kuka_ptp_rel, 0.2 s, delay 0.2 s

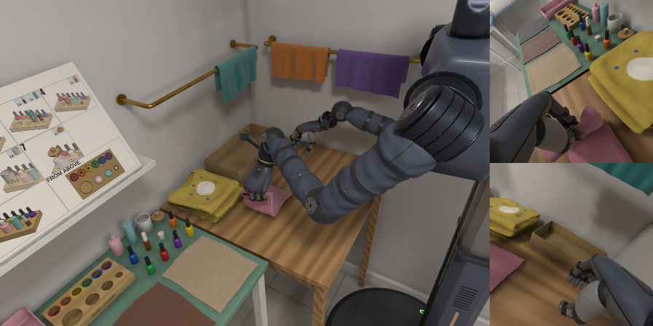R joints -8 10 2 113 14 -57 10, 486 -242 117, 18 16 -97, 98 -10 17, 32, tips 15 23 124, 21 70 125, 4 71 125, -13 71 121, -27 73 109. L joints 32 -2 -44 73 -3 -103 125, 542 43 90, 13 -27 -95, -13 -96 25, 0, tips 16 -34 125, 21 -51 126, 4 -49 125, -13 -47 122, -28 -49 109. Torso joints 850. Base. Camera 95 819 858, 43 -70 -58, -88 -47 -8

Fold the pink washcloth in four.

R: PTP_REL {A1 -0.06, A2 -0.03, A3 -0.02, A4 -0.06, A5 -0.04, A6 0.13, A7 -0.02}
R: GRIP(32.2)
L: PTP_REL {A1 1.53, A2 0.15, A3 -2.96, A4 -0.60, A5 3.31, A6 0.84, A7 2.70}
L: GRIP(0.0)
